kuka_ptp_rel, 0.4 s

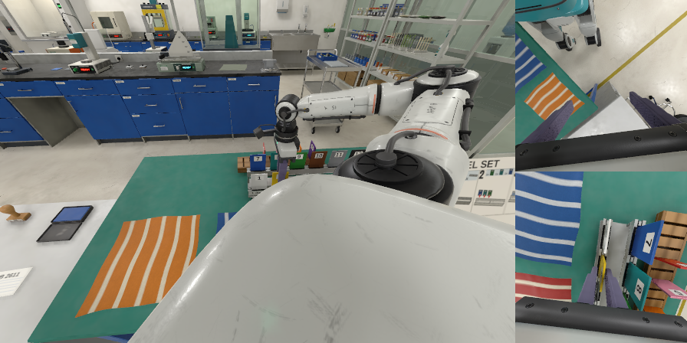R joints 71 109 -86 113 -90 75 -28, 261 -539 90, 0 0 -100, 53 -85 0, 18. L joints 128 40 -101 103 -59 97 -118, 406 173 338, 0 0 -100, 0 100 0, 128. Torso joints 394. Base. Head -62 42. Camera 109 -74 550, 35 -66 -67, -88 -47 0

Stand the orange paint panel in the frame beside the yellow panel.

R: PTP_REL {A1 1.33, A2 1.54, A3 6.76, A4 0.74, A5 3.11, A6 7.45, A7 -0.62}
